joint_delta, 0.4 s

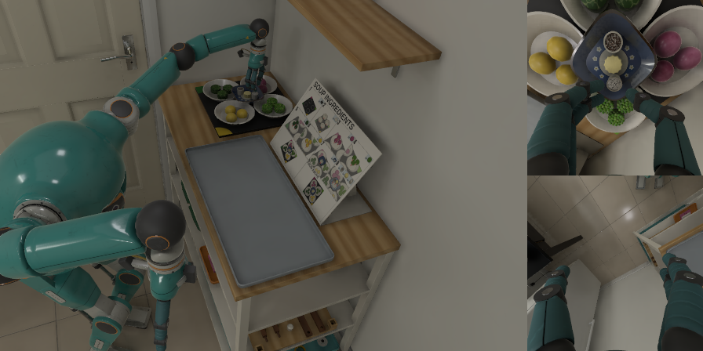R joints 6 141 36 64 -49 110 100, 469 -407 312, 0 0 -100, 0 100 0, 126, tips 0 -75 146, 12 74 147, -12 74 147. L joints 100 100 -64 46 -84 102 43, 450 690 110, 0 0 -100, 34 94 0, 30, tips 0 24 146, 12 -23 146, -12 -23 147. Torso joints 355. Base. Camera 642 -784 1039, -6 72 -69, 99 15 7

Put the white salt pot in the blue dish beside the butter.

R501499500501500500501500 L538567531596495571547553t500530500i500471500m500470500 B500500500
